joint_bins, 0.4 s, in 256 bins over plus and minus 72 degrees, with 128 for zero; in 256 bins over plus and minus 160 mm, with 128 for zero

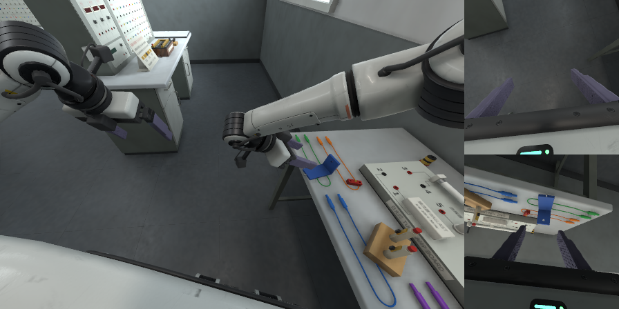R joints 109 -9 -127 85 -94 104 -30, 503 -134 136, 36 -76 -54, 91 42 1, 70. L joints 52 72 -31 131 -107 101 56, 430 340 193, 43 6 -90, 16 -99 1, 128. Torso joints 327. Base. Head 12 48. Camera 147 17 494, 65 14 -75, 21 -98 0

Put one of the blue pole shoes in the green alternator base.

120 124 123 127 120 128 131 139 128 128 127 127 128 129 129 255 128 128 128 128 128 128
